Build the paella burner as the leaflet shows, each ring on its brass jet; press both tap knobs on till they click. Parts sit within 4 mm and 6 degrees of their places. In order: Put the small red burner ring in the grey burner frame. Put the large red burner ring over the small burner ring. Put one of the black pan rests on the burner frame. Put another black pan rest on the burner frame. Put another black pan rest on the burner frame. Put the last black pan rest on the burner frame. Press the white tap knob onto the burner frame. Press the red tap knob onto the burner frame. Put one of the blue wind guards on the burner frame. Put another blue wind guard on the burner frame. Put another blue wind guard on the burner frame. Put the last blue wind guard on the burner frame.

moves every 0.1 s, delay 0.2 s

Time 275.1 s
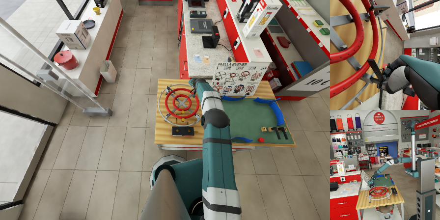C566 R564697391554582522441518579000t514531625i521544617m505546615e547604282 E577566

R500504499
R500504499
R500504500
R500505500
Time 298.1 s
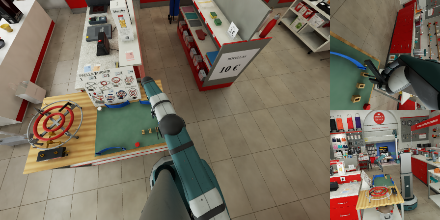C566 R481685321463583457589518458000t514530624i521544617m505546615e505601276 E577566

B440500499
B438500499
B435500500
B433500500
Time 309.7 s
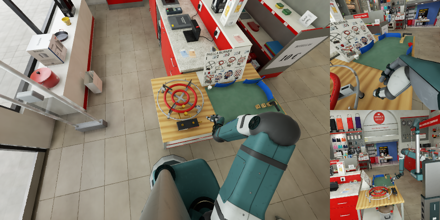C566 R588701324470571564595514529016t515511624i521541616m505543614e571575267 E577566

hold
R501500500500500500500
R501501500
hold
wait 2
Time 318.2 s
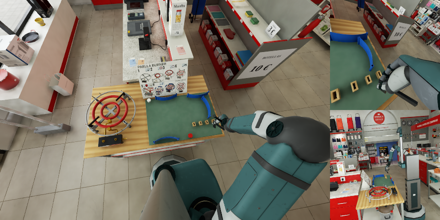C566 R592698312473596497570522568000t514529625i520543616m505543615e571562258 E577566

R505494485482471501500
R505494485483471503500
R505494486484471504500
R506495486485470506500
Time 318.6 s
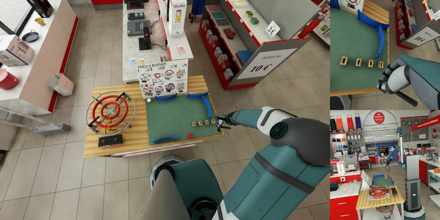C566 R594695303486589457533545583000t514529625i520543616m505543615e572562258 E577566

R507495487486470508500
R507495488487471509500
R507495489488471511500
R508494491488470513500
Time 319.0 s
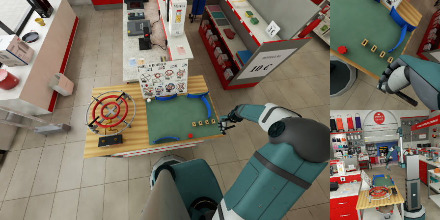C566 R597692296503577436491564576000t514529625i520543616m505543615e574566260 E577566

R508494492489471514500
R507494493491472516500
R507494494492472517500
R508493496493473519500
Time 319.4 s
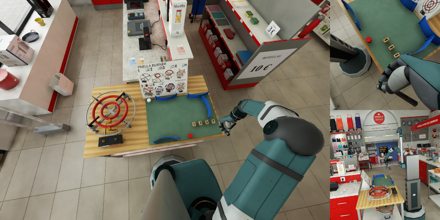C566 R602689292519567429448569551000t514529625i520543616m505543615e577573262 E577566

R508493498493474520500
R508493499494475522500
R507493500495476523500
R507493501497478523500
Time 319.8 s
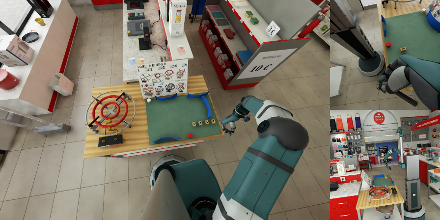C566 R606686290528567431419555521000t514529625i520543616m505543615e580580265 E577566

R505494502498482519500
R503496502498488515500
R501498501499494508500
hold
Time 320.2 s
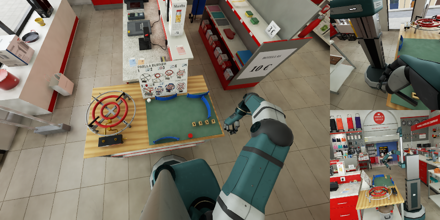C566 R609683290526573437404525489000t514529625i520543616m505543615e583591267 E577566

hold
hold
hold
R499500501
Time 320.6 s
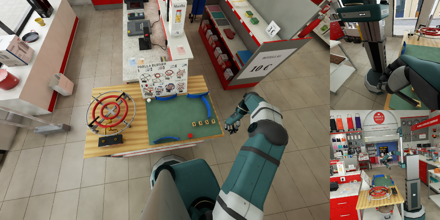C566 R610683291524574438403518483000t514529625i520543616m505543615e583594268 E577566

hold
R499500500500500500500
hold
hold
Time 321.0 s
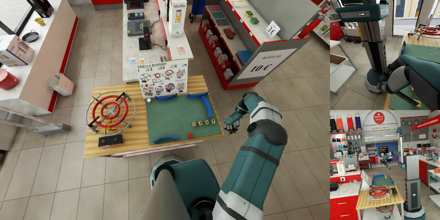C566 R609683291525574438403518483000t514529625i520543616m505543615e583594268 E577566

hold
R501499499 B501500496
B501500484
B500500472
B500500471
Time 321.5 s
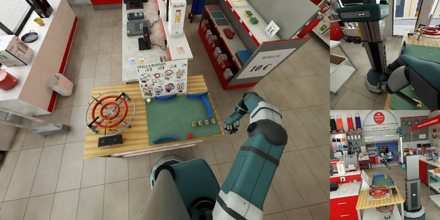C566 R609683291525574438403518483000t514529625i520543616m505543615e583594268 E577566

B500500483
B495500495
B485500500
B473500501
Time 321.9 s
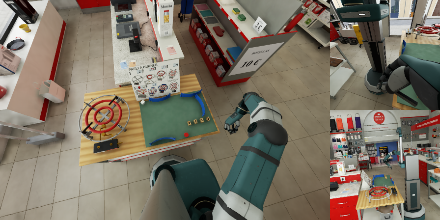C566 R609683291524574438403518483000t514529625i520543616m505543615e582594268 E577566

B461500500
B452500500
B445500499
B440500499
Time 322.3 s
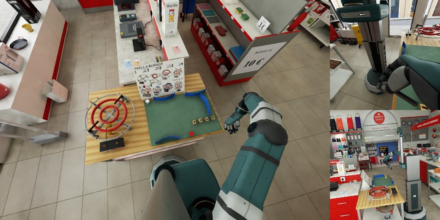C566 R609683291524574438403518483000t514529625i520543616m505543615e586594268 E577566

B437500499
B436500500
B438500500
B444500499
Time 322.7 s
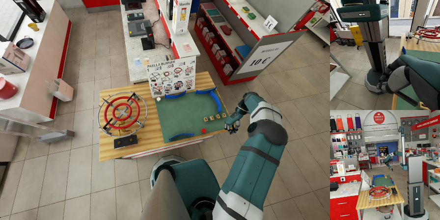C566 R609683291524574438403518483000t514529625i520543616m505543615e587594268 E577566

B451500499
B460500499
B470500500
B482500500
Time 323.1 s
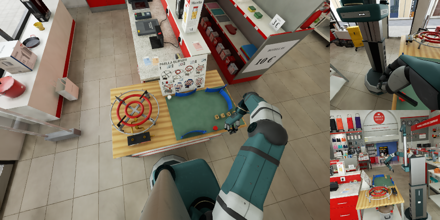C566 R609683291525574438403518483000t514529625i520543616m505543615e586594268 E577566

B493500501
B500500505
B501500511
B501500518
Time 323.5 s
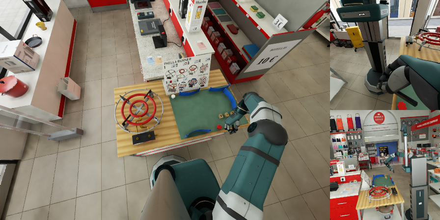C566 R609683291524574438403518483000t514529625i520543616m505543615e583594268 E577566

R498499500 B500500526
B500500532
R499500501 B500500538
B500500544
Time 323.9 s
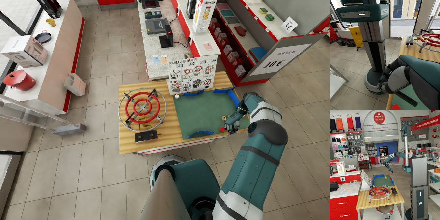C566 R609683291524574438403518483000t514529625i520543616m505543615e584594267 E577566

B500500550
B500500555
B500500560
B500500564
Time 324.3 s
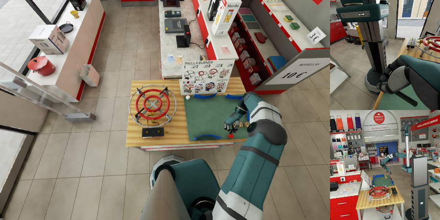C566 R609683291525574438403518483000t514529625i520543616m505543615e585594266 E577566

B500500569
B500500573
R499499500 B500500576
B500500578
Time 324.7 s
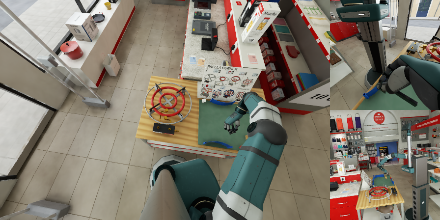C566 R609683291525574438403518483000t514529625i520543616m505543615e585594266 E577566

B500500581
B500500582
B500500583
R500500500 B500500584
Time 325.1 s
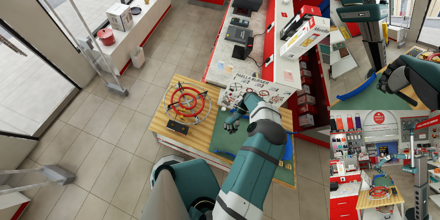C566 R609683291525574438403518483000t514529625i520543616m505543615e585594266 E577566

B500500584
B500500583
B500500582
B500500581
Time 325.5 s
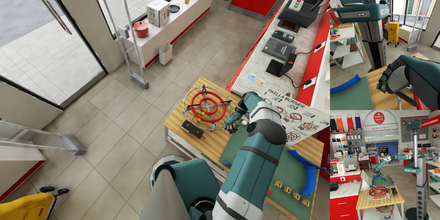C566 R609683291525574437403518483000t514529625i520543616m505543615e585594266 E577566

B500500577
B500500575
B500500571
B500500567
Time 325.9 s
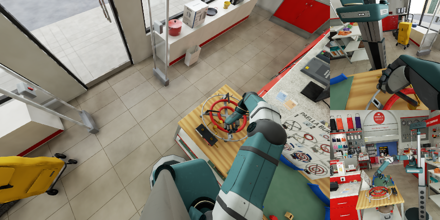C566 R609683291525574438403518483000t514529625i520543616m505543615e585594266 E577566

B500500562
B500500558
R501499499 B500500552
B500500548
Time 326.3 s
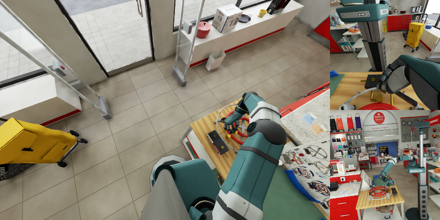C566 R609683291525574438403518483000t514529625i520543616m505543615e585594267 E577566

B500500541
B500500535
B500500528
R501500499 B500500522
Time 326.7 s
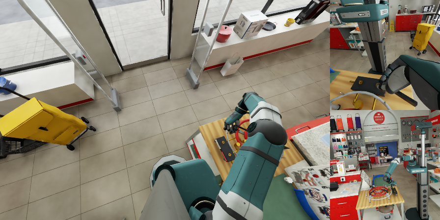C566 R609683291525574438403518483000t514529625i520543616m505543615e583594268 E577566

B500500515
B500500509
hold
hold
